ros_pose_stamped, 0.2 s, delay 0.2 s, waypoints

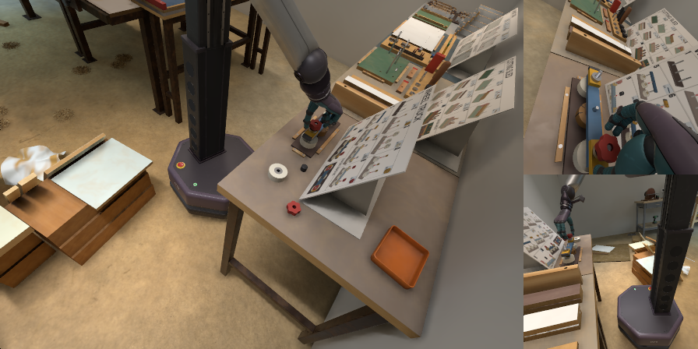R 486 24 921, -1 -1 -100, 27 96 -1, 51, tips 15 14 125, 24 80 126, 6 80 126, -10 40 66, -22 40 59. Base. Camera 794 -558 1412, -39 49 -78, 62 76 17
pose: {position: {x: 0.4855, y: 0.0243, z: 0.9211}, orientation: {x: -0.134, y: -0.991, z: 0.007, w: 0.003}}
gripper: {position: 0.0506}
thumb: {thumb_x: 0.0154, thumb_y: 0.0140, thumb_z: 0.1245}
index: {index_x: 0.0241, index_y: 0.0798, index_z: 0.1256}
middle: {middle_x: 0.0058, middle_y: 0.0796, middle_z: 0.1258}
ring: {ring_x: -0.0100, ring_y: 0.0403, ring_z: 0.0658}
little: {little_x: -0.0218, little_y: 0.0395, little_z: 0.0588}
base: {forward: 0.0000, left: 0.0000, turn_left: 0.000}

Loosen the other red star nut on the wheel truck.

pose: {position: {x: 0.4848, y: 0.0251, z: 0.9216}, orientation: {x: -0.438, y: -0.899, z: -0.002, w: 0.002}}
gripper: {position: 0.0511}
thumb: {thumb_x: 0.0151, thumb_y: 0.0136, thumb_z: 0.1245}
index: {index_x: 0.0241, index_y: 0.0804, index_z: 0.1256}
middle: {middle_x: 0.0057, middle_y: 0.0795, middle_z: 0.1258}
ring: {ring_x: -0.0101, ring_y: 0.0404, ring_z: 0.0659}
little: {little_x: -0.0218, little_y: 0.0396, little_z: 0.0590}
base: {forward: -0.0005, left: 0.0000, turn_left: 0.000}
